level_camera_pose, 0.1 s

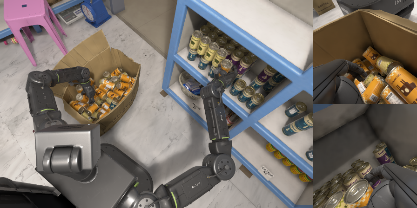R 380 699 567, 5 27 96, 100 0 -5, 47, tips 13 10 105, 20 70 106, 5 70 105, -9 36 47, -18 35 42. L -385 1135 602, -39 92 -3, -71 -29 64, 66, tips 13 0 105, 20 -79 105, 5 -79 106, -8 -33 56, -17 -33 50. Base. Camera 1364, 6 89 45, 100 -7 0
R595675392505527596600500495047t500500500i500500500m500500500r500500500l500500500 L404784401461592497429471564066t500500500i500500500m500500500r500500500l500500500 B500500500

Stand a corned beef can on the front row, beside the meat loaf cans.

R602677400505526596600500495032t504535490i499481497m500483496l501500501 L395776405470595507444477580066i500501500
